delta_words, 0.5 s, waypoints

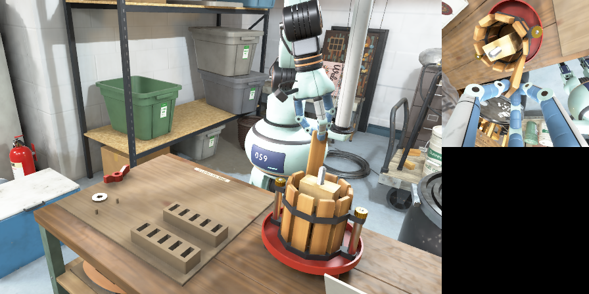R 239 260 713, 26 96 -9, 3 9 100, 6, tips 0 -18 146, 4 5 145, -7 5 144. Base. Camera 549, 2 39 92, 100 -4 0

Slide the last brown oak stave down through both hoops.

R right 1 down 41 cw 1 close 6t500514493i486488489m513492491 B500500500
